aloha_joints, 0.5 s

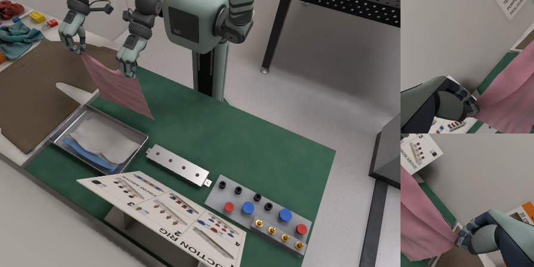R joints 154 31 60 105 66 -8 -18, 520 -155 283, 18 0 -98, 98 1 18, 0, tips 14 30 105, 18 44 104, 4 41 101, -10 40 98. L joints 156 13 57 99 60 -13 -4, 521 60 285, 18 0 -98, -98 -2 -18, 0, tips 14 -30 105, 17 -43 103, 4 -41 100, -9 -38 96. Torso joints 619. Base. Camera 869 518 802, -45 -27 -85, -51 86 -1
[2.728, 0.222, 0.996, 1.734, 1.039, -0.233, -0.073, 0.00, 0.014, -0.030, 0.105, 0.017, -0.043, 0.103, 0.004, -0.041, 0.100, -0.009, -0.038, 0.096, 2.690, 0.546, 1.045, 1.841, 1.145, -0.139, -0.321, 0.00, 0.014, 0.030, 0.105, 0.018, 0.044, 0.104, 0.004, 0.041, 0.101, -0.010, 0.040, 0.098, 0.619, 0.000, 0.000, 0.000]

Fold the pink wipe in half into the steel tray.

[2.734, 0.216, 0.997, 1.724, 1.040, -0.236, -0.076, 0.00, 0.014, -0.036, 0.103, 0.017, -0.038, 0.101, 0.004, -0.039, 0.099, -0.009, -0.038, 0.096, 2.696, 0.549, 1.045, 1.830, 1.143, -0.144, -0.329, 0.00, 0.015, 0.034, 0.104, 0.017, 0.039, 0.102, 0.004, 0.040, 0.101, -0.010, 0.040, 0.098, 0.619, 0.000, 0.000, 0.000]
